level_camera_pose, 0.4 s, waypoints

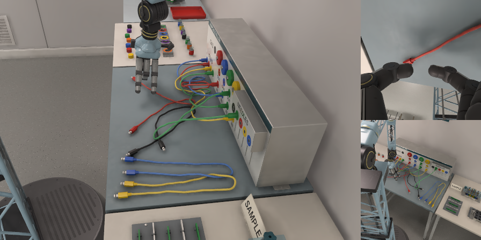R -134 652 1142, -18 97 14, 14 16 -98, 26, tips 0 -26 158, 30 125 157, 0 24 160, -30 125 157. Camera 1566, 2 62 79, 100 -3 0
R467663535482597514514516402026t500500500i500500500m500500500r500500500

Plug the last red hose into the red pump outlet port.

R461663539468593520458505409026i500500501
